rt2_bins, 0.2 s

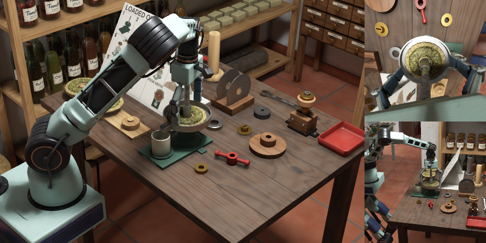R 529 7 118, 1 1 -100, -97 -26 -1, 134. Base. Camera -546 -971 1059, 61 56 -56, 68 -73 0

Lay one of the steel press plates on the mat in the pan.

0 128 128 128 128 128 128 7 128 128 128
